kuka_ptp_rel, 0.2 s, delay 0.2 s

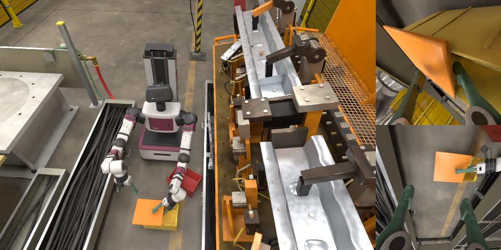R joints 90 21 30 -156 108 -163, 626 -124 404, 20 9 -98, 14 98 12, 100. L joints 50 2 48 49 -60 14, 649 34 129, 42 -68 -59, 0 65 -76, 64. Torso joints 23. Camera 1132 262 1620, -65 -4 -76, -7 100 1

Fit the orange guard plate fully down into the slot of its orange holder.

L: PTP_REL {A1 -0.08, A2 0.14, A3 -0.31, A4 0.31, A5 0.17, A6 -0.42}
L: GRIP(24.3)
